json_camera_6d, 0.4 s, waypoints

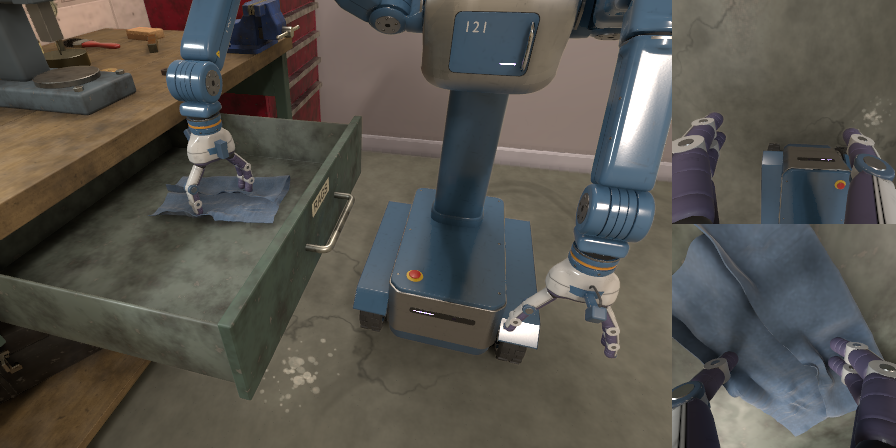R -236 -59 838, 4 80 60, 65 -47 59, 101, tips 0 -60 145, 12 58 146, -12 58 147. L 367 180 661, 1 83 55, -95 -16 25, 126, tips 0 75 145, 12 -74 147, -12 -74 147. Camera 1085, -3 -81 -59
{"right": {"position": [-0.236, -0.059, 0.838], "rotation": [-0.757, -0.368, 0.540, 0.652, -0.471, 0.594], "gripper": 0.101, "thumb": [0.000, -0.060, 0.145], "index": [0.012, 0.058, 0.146], "middle": [-0.012, 0.058, 0.147]}, "left": {"position": [0.367, 0.180, 0.661], "rotation": [-0.297, 0.530, -0.795, -0.955, -0.160, 0.250], "gripper": 0.126, "thumb": [0.000, 0.075, 0.145], "index": [0.012, -0.074, 0.147], "middle": [-0.012, -0.074, 0.147]}}

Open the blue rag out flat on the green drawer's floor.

{"right": {"position": [-0.231, -0.058, 0.840], "rotation": [-0.922, -0.205, 0.329, 0.387, -0.562, 0.732], "gripper": 0.101, "thumb": [0.000, -0.059, 0.145], "index": [0.012, 0.058, 0.147], "middle": [-0.012, 0.058, 0.147]}, "left": {"position": [0.367, 0.181, 0.661], "rotation": [-0.296, 0.530, -0.795, -0.955, -0.158, 0.251], "gripper": 0.126, "thumb": [0.000, 0.075, 0.145], "index": [0.012, -0.074, 0.147], "middle": [-0.012, -0.074, 0.147]}}
